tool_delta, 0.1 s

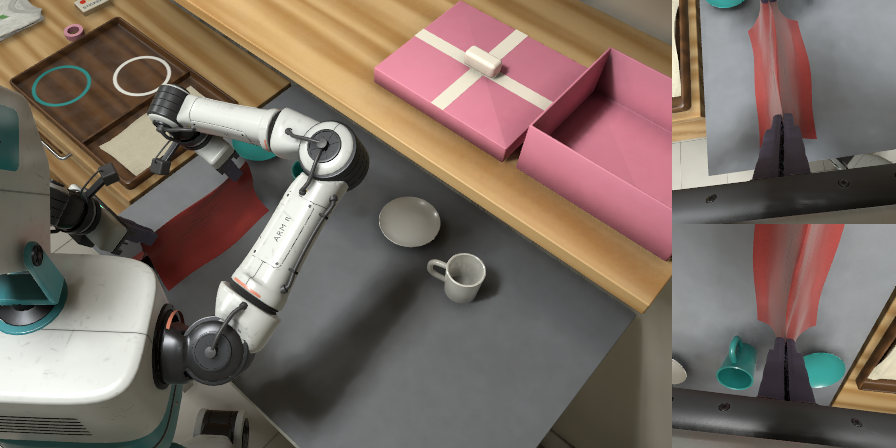R -210 1027 829, 23 94 25, -71 -1 70, 2. L -354 1027 681, 33 88 34, 72 0 -69, 2. Camera 1140, -1 82 57, 100 1 0

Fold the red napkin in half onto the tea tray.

R484512467500500500498 L521489471500500500499
